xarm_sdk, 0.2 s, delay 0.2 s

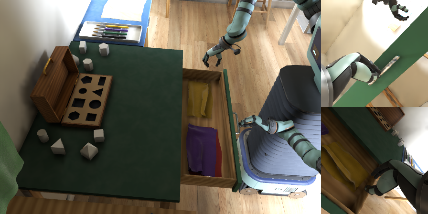R 533 -90 863, -13 0 -99, 99 0 -13, 31, tips 13 17 104, 17 61 105, 4 61 105. L 393 175 745, 86 -1 -52, -52 0 -86, 0, tips 11 -35 104, 18 -40 104, 3 -40 105. Base. Camera 773 944 1728, 0 -65 -76, -100 -6 5
right.set_servo_cartesian([532.7, -90.2, 863.4, -172.3, -0.1, 89.9])
right.set_gripper_position(324)
right.move_thumb(12.9, 17.4, 104.0)
right.move_index(17.4, 60.6, 105.3)
right.move_middle(3.8, 60.8, 104.9)
left.set_servo_cartesian([393.5, 174.5, 744.7, -121.2, 0.1, -90.4])
left.set_gripper_position(0)
left.move_thumb(11.4, -34.8, 103.6)
left.move_index(18.4, -40.0, 104.5)
left.move_middle(3.2, -40.5, 104.6)
base.move(0.0, 0.0, 0.0)

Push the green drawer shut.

right.set_servo_cartesian([534.4, -90.0, 862.3, -172.1, -0.1, 89.9])
right.set_gripper_position(322)
right.move_thumb(12.8, 17.1, 104.1)
right.move_index(17.5, 61.2, 105.1)
right.move_middle(3.7, 61.4, 104.9)
left.set_servo_cartesian([450.2, 174.9, 742.0, -120.8, -0.1, -90.4])
left.move_thumb(12.1, -38.3, 102.8)
left.move_index(18.5, -40.0, 105.2)
left.move_middle(3.2, -40.2, 104.5)
base.move(-0.1, 0.0, 0.0)
